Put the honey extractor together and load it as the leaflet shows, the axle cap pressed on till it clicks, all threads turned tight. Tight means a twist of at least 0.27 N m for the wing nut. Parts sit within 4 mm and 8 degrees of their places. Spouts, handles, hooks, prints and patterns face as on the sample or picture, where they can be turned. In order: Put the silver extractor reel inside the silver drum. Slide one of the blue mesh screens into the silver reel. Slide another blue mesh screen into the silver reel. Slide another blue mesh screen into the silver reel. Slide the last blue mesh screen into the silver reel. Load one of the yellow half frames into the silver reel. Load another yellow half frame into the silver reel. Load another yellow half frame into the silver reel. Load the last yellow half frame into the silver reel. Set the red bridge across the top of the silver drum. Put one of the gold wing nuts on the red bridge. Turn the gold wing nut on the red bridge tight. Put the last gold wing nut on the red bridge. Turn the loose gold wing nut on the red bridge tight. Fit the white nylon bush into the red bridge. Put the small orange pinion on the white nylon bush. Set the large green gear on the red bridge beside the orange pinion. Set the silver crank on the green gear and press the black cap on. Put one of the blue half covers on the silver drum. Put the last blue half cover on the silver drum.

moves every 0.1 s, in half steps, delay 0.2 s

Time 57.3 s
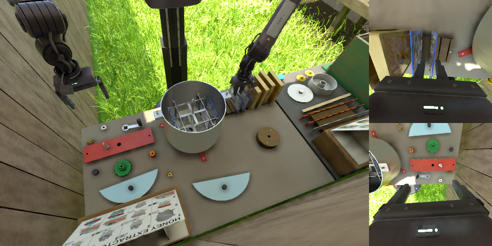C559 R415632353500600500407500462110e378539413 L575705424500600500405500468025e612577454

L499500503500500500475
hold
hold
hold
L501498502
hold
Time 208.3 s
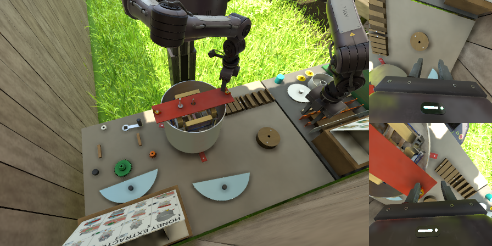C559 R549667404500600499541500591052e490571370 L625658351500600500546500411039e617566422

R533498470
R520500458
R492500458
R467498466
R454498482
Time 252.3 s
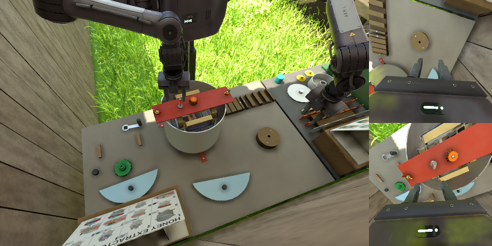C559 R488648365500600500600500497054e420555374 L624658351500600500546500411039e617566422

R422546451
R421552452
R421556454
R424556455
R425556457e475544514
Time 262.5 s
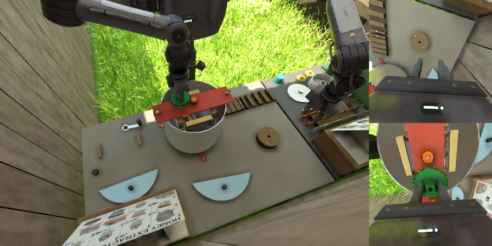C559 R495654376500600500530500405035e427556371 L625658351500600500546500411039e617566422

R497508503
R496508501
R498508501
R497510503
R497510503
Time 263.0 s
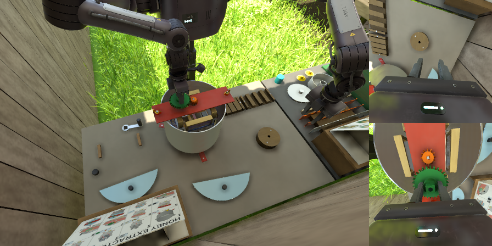C559 R495657376500600500530500405035e427557370 L625658351500600500546500411039e617566422

R498508501
R498508501
R497508503
R497510503
R498510501
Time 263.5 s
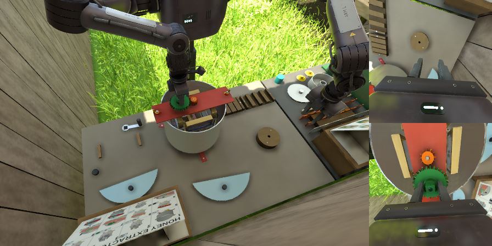C559 R495660376500600500530500405035e428559369 L625658351500600500546500411039e617566422

R498508501
R497508503e507500497
R497510503e507500497
R498510501
R498508501
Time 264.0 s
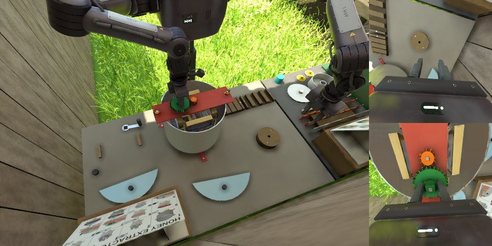C559 R495663376500600500530500405035e429560368 L625658351500600500546500411039e617566422

R497506503
hold
hold
R498498501
hold
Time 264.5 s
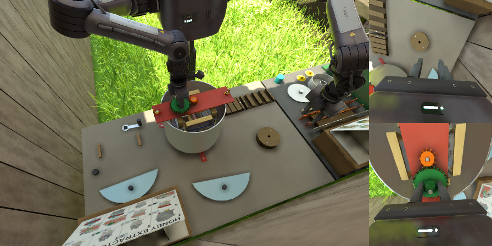C559 R495666376500600500530500405035e430561368 L625658351500600500546500411039e617566422

hold
hold
R499498503500500500519
hold
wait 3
R498500501
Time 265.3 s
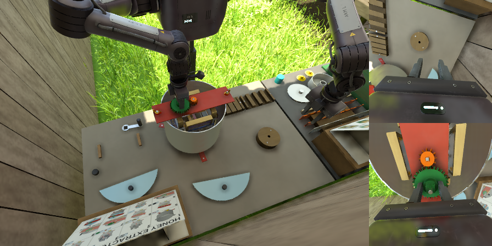C559 R495665376500600500530500405046e430561368 L625658351500600500546500411039e617566422

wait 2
R499480503
R497460503
R496442501
R493432499
R487424488e472466528
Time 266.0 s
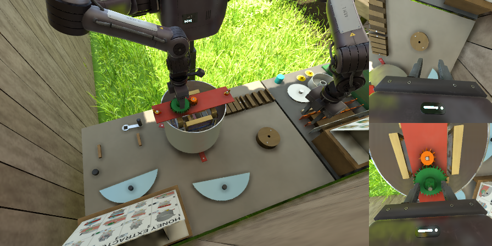C559 R494661376500600500530500405054e429559369 L625658351500600500546500411039e617566422

R477422481
R471432477
R471446475e471480529
R475462480e482476524
R482476488e491482516
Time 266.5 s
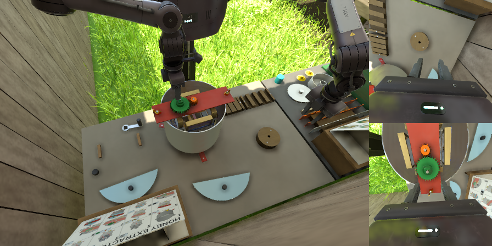C559 R490642372500600500530500405054e419551377 L625658351500600500546500411039e617566422

R491488495e499490507
R497496499
hold
hold
hold
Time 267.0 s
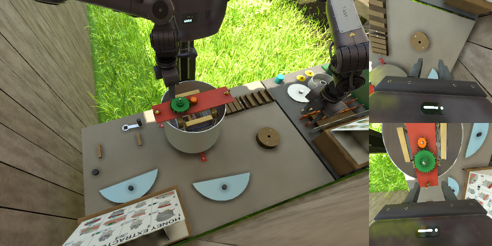C559 R486636368500600500530500405054e415548382 L624658351500600500546500411039e617566422

B501497494
B503492485
B506487474
B508482464
B510476454
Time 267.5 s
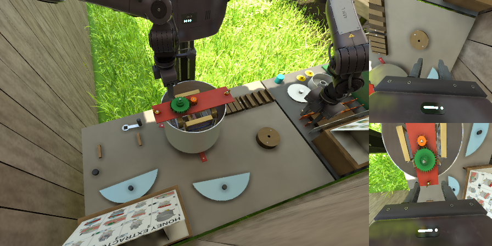C559 R484635368500600500528500404054e412548383 L622658348500600500544500410039e615566419

B512471446
B513468440
B513466434
B514463428
B515461425
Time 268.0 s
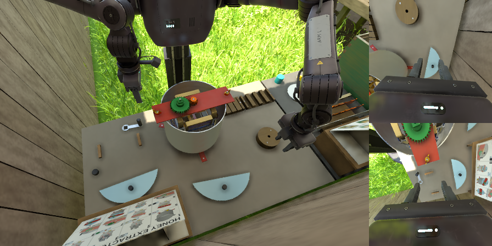C559 R453636363500600500510500400054e386548391 L584658318500600501527501404039e591566390

B515460423
B515460423
B515461424
B514462427
B514464431
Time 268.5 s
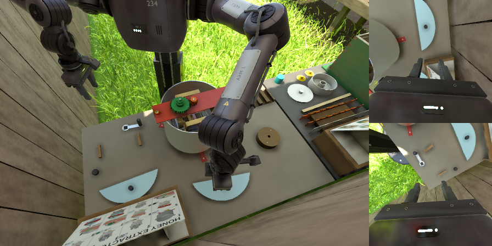C559 R405636369500600500481500402054e349548415 L518658287500600501498501400039e546566354

B513467437
B512471444
B510475451
B508480460
B506485470
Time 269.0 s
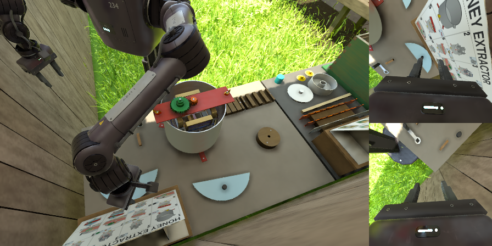C559 R368636384500600500458500409054e324548444 L459658278501600500475500403039e498566335

B505490480
B503495490
hold
hold
hold
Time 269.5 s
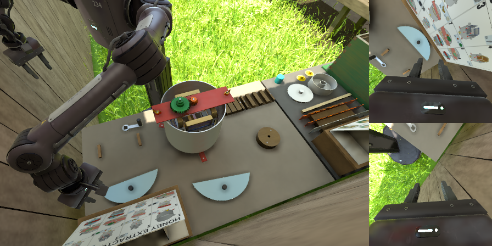C559 R351636395500600500447500415054e316548457 L428658279501600500463500407039e478566331

hold
hold
hold
hold
hold
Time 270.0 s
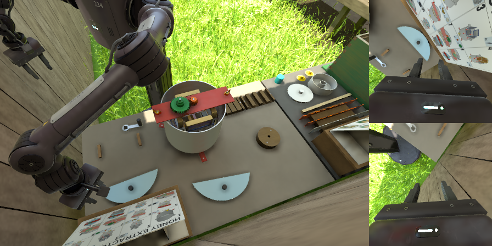C559 R352636394500600500447500415054e316548457 L429658278500600500463500407039e478566331

hold
L487514516501496502510
L471532531501494504500
L457552543502490506500
L448564553500486506500
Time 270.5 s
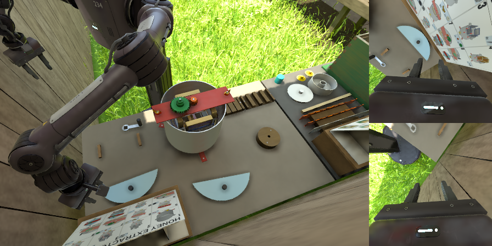C559 R352636395500600500447500415054e316548457 L428659279500600501464500407039e478567331

L442570560501482508500
L440570560502482510500
L439570559502482510500
L439568559502480510500e471544498
L441568558502480510500
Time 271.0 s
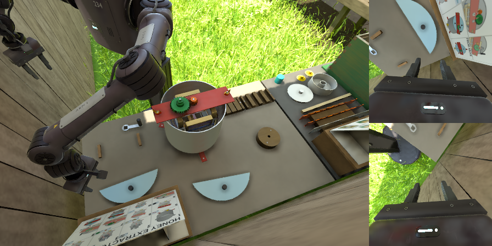C559 R352636395500600500447500415054e316548457 L413677293493600502477500403049e476578329

L439568557500480511500
L440572554500480511500
L442574553500482511500
L446576549500482511500
L451580543498482512500e461558520
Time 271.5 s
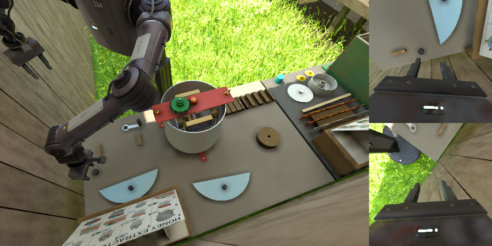C559 R352636395500600500447500415054e316548457 L395697309484599501496500400049e468591330

L461582533499484509500
L475576523499488507500
L489558511498492505500
L499536503500496504500
L503516501499498503500
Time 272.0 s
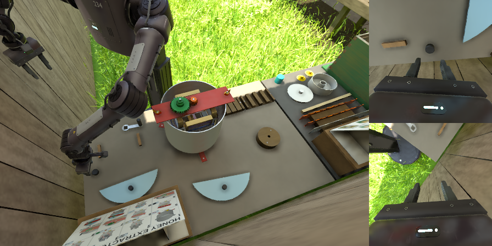C559 R351636395500600500447500415054e316548457 L383720319476597497512500401049e459608336

hold
hold
hold
hold
hold
hold
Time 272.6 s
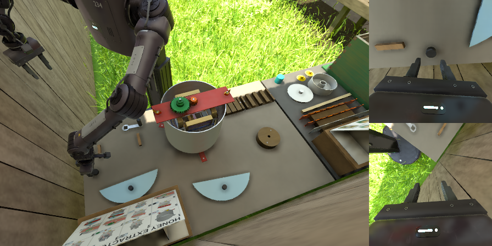C559 R351636395500600500447500415054e316548457 L382725320474597496514500401049e458611337

L502496499
hold
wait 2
L503514503
L503528503
L503536503
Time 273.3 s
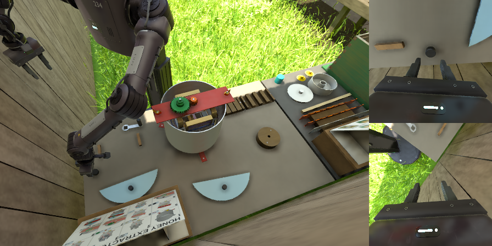C559 R351636395500600500447500415054e316548457 L382725319474597496514500401049e458611337

L502534499
L503528501
L504520500500500500500
hold
L503500501
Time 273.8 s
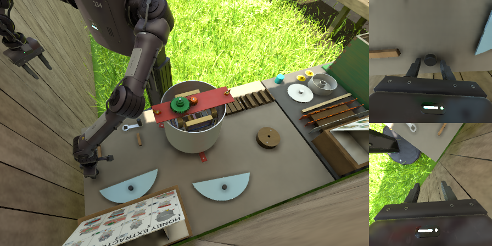C559 R351636395500600500447500415054e316548457 L383734319474597496514500401049e455617341

hold
hold
L503498501500500500460
L503498501500500500460
L501498502500500500460
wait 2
L503498501500500500463
hold
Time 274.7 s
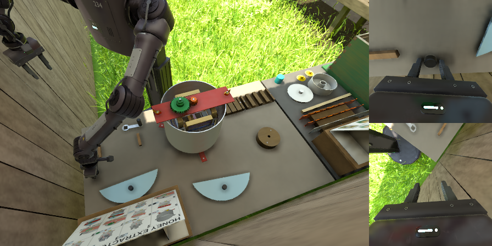C559 R351636395500600500447500415054e316548457 L383735319475597496514500401037e454618342

hold
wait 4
L504476500
L507450497e518466476
L514428486e526450468
L523418478e537446468
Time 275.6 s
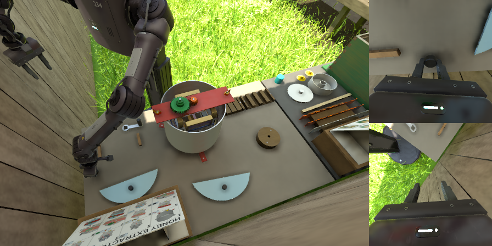C559 R351636395500600500447500415054e316548457 L383732319474597496514500401031e455617341

L530412467e542446470
L535414463e542448475
L537416457e539450480
L538418455e542452486
L541420456e539454489
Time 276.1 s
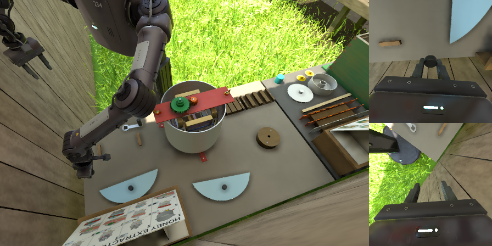C559 R352636395500600500447500415054e316548457 L390709311474597496514500401031e467602332

L542420455
L540418454
L539420457
L536426462
L530434467
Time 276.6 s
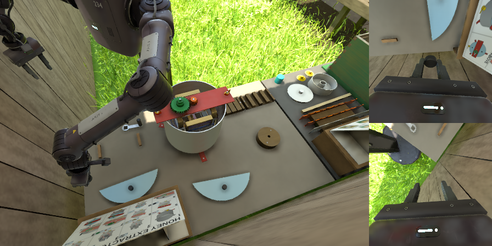C559 R352636395500600500447500415054e316548457 L401686297474597496514500401031e479588329

L521452477
L514470486
L507486495
L502494499
hold
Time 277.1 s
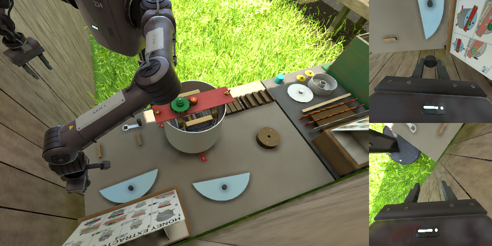C559 R352636395500600500447500415054e316548457 L407673290474597497514500401031e486581329

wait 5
L501500504
hold
hold
L501498502
B498502501
